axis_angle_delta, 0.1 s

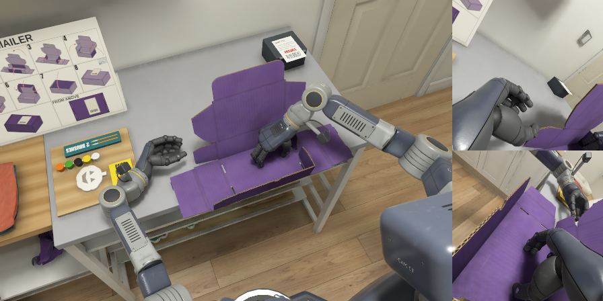R 534 -33 817, 0 0 -100, -2 100 0, 58, tips 16 10 124, 24 83 125, 7 83 125, -10 40 66, -21 39 60. L 631 216 867, 1 -99 -17, -100 -1 0, 30, tips 15 -25 124, 21 -69 126, 4 -69 126, -13 -70 122, -28 -72 110. Base. Camera 36 271 1715, 53 -17 -83, -34 -94 -2

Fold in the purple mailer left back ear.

right position: 0.1 -0.2 -1.3; rotation: -0.69 0.56 -0.45 0.5; gripper: 5.8; thumb: -0.1 0.1 0.0; index: 0.0 0.1 0.0; middle: -0.1 0.1 0.1; ring: 0.0 0.0 -0.1; little: 0.0 0.0 0.0
left position: 1.6 -3.3 -1.3; rotation: 0.87 -0.01 0.50 0.4; gripper: 3.0; thumb: 0.0 0.0 0.1; index: 0.0 0.0 0.0; middle: 0.0 -0.1 0.0; little: 0.0 0.0 0.0
base: 0.0 0.0 0.0
